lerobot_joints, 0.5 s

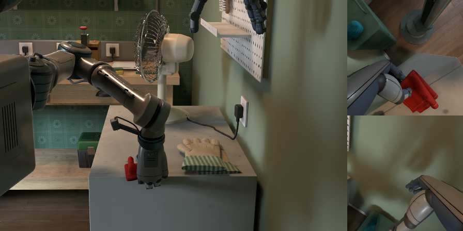R joints 146 -2 73 61 93 93 -161, 504 145 425, 0 0 -100, 97 25 0, 93, tips 15 -10 122, 21 103 119, 4 105 123, -13 105 119, -28 101 98. L joints 74 100 90 138 -74 -112 6, 280 402 7, -26 78 -57, -20 54 82, 6, tips 15 -37 122, 21 -61 122, 4 -55 123, -13 -56 119, -28 -57 108. Torso joints 826. Camera 592 -723 501, -20 94 -27, 98 21 2
{"right_j1.pos": 146.0, "right_j2.pos": -2.0, "right_j3.pos": 73.1, "right_j4.pos": 60.8, "right_j5.pos": 92.7, "right_j6.pos": 93.0, "right_j7.pos": -161.4, "right_grip.pos": 100, "right_thumb_x.pos": 14.8, "right_thumb_y.pos": -9.7, "right_thumb_z.pos": 122.0, "right_index_x.pos": 21.3, "right_index_y.pos": 103.4, "right_index_z.pos": 119.1, "right_middle_x.pos": 3.9, "right_middle_y.pos": 105.1, "right_middle_z.pos": 122.9, "right_ring_x.pos": -12.6, "right_ring_y.pos": 105.4, "right_ring_z.pos": 119.5, "right_little_x.pos": -28.4, "right_little_y.pos": 101.5, "right_little_z.pos": 98.4, "left_j1.pos": 73.5, "left_j2.pos": 99.7, "left_j3.pos": 89.8, "left_j4.pos": 137.6, "left_j5.pos": -73.5, "left_j6.pos": -112.4, "left_j7.pos": 6.0, "left_grip.pos": 6, "left_thumb_x.pos": 15.0, "left_thumb_y.pos": -37.5, "left_thumb_z.pos": 122.4, "left_index_x.pos": 20.9, "left_index_y.pos": -61.0, "left_index_z.pos": 122.5, "left_middle_x.pos": 3.9, "left_middle_y.pos": -55.4, "left_middle_z.pos": 123.0, "left_ring_x.pos": -12.7, "left_ring_y.pos": -55.8, "left_ring_z.pos": 119.4, "left_little_x.pos": -27.6, "left_little_y.pos": -57.4, "left_little_z.pos": 107.6, "t1.pos": 826.1}

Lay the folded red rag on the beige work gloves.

{"right_j1.pos": 146.0, "right_j2.pos": -2.0, "right_j3.pos": 73.2, "right_j4.pos": 60.9, "right_j5.pos": 92.7, "right_j6.pos": 93.0, "right_j7.pos": -161.3, "right_grip.pos": 100, "right_thumb_x.pos": 14.8, "right_thumb_y.pos": -9.7, "right_thumb_z.pos": 122.0, "right_index_x.pos": 21.3, "right_index_y.pos": 103.4, "right_index_z.pos": 119.1, "right_middle_x.pos": 3.9, "right_middle_y.pos": 105.1, "right_middle_z.pos": 122.9, "right_ring_x.pos": -12.6, "right_ring_y.pos": 105.3, "right_ring_z.pos": 119.5, "right_little_x.pos": -28.4, "right_little_y.pos": 101.5, "right_little_z.pos": 98.4, "left_j1.pos": 78.4, "left_j2.pos": 107.7, "left_j3.pos": 92.2, "left_j4.pos": 138.2, "left_j5.pos": -66.3, "left_j6.pos": -107.5, "left_j7.pos": -3.6, "left_grip.pos": 0, "left_thumb_x.pos": 15.1, "left_thumb_y.pos": -46.9, "left_thumb_z.pos": 122.1, "left_index_x.pos": 20.8, "left_index_y.pos": -64.9, "left_index_z.pos": 122.8, "left_middle_x.pos": 3.6, "left_middle_y.pos": -51.0, "left_middle_z.pos": 123.1, "left_ring_x.pos": -12.7, "left_ring_y.pos": -47.7, "left_ring_z.pos": 119.4, "left_little_x.pos": -27.6, "left_little_y.pos": -49.8, "left_little_z.pos": 105.6, "t1.pos": 826.1}
